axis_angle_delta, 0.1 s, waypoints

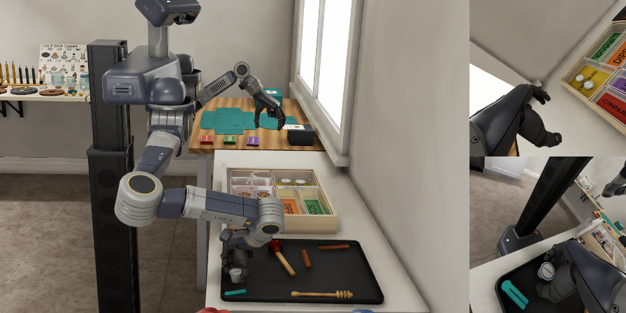R 258 -352 804, 0 0 -100, -50 87 0, 48, tips 15 15 124, 24 78 125, 6 78 125, -10 40 66, -22 39 59. L 397 420 983, 0 0 -100, -97 26 0, 70, tips 15 -4 124, 24 -89 126, 6 -89 125, -10 -40 66, -21 -39 60. Base. Camera 211 -1525 1531, 3 94 -33, 100 -2 2

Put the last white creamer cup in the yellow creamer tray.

right position: 0.0 0.0 0.1; rotation: 0.42 0.57 -0.71 0.4; gripper: 2.9; thumb: 0.0 1.2 0.0; index: 0.0 -1.2 0.0; middle: 0.0 -1.2 0.0; ring: 0.0 0.0 -0.1; little: 0.0 0.0 0.0
left position: 0.1 0.1 0.0; rotation: 0.08 -0.58 0.81 0.3; gripper: 7.1; thumb: 0.0 0.0 0.0; index: 0.0 0.0 0.0; middle: 0.0 0.0 0.0; ring: 0.0 0.0 0.0; little: 0.0 0.0 0.0
base: -0.1 0.0 0.0
